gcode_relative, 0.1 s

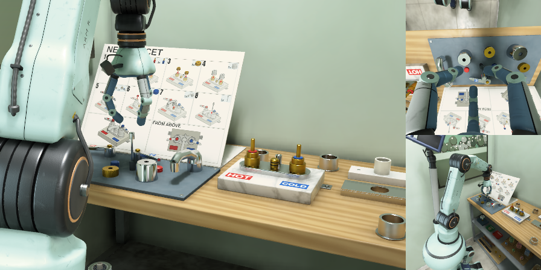R 406 210 137, -1 -1 -100, 39 92 -1, 45, tips 0 -30 147, 26 15 147, -26 15 147. Base. Camera -411 -476 387, 82 51 -26, 53 -85 1

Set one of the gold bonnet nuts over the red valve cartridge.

G91 G1 X-6.1 Y12.8 Z-10.1 A0.3 B0.1 C0.8 S44.5
